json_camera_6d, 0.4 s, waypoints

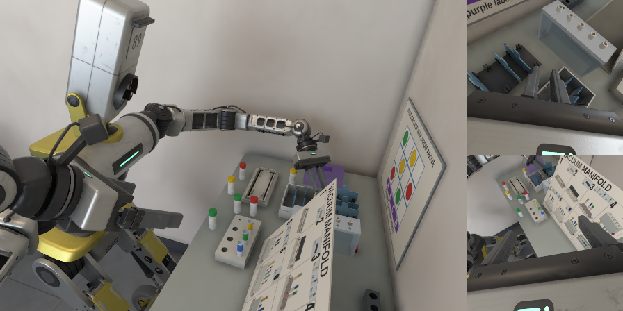R -128 71 446, 55 24 80, 75 29 -60, 110. L 277 101 953, 21 92 -34, -96 12 -27, 19. Base. Camera 658, 3 -86 -51
{"right": {"position": [-0.128, 0.071, 0.446], "rotation": [0.379, -0.925, 0.018, 0.747, 0.294, -0.596], "gripper": 0.110}, "left": {"position": [0.277, 0.101, 0.953], "rotation": [0.205, -0.382, -0.901, -0.955, 0.123, -0.270], "gripper": 0.019}, "base": [0.000, 0.000, 0.000]}

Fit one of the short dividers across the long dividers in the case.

{"right": {"position": [-0.128, 0.071, 0.446], "rotation": [0.379, -0.925, 0.018, 0.747, 0.294, -0.596], "gripper": 0.110}, "left": {"position": [0.303, 0.095, 0.950], "rotation": [0.400, -0.448, -0.800, -0.771, 0.307, -0.558], "gripper": 0.019}, "base": [0.000, 0.000, 0.000]}
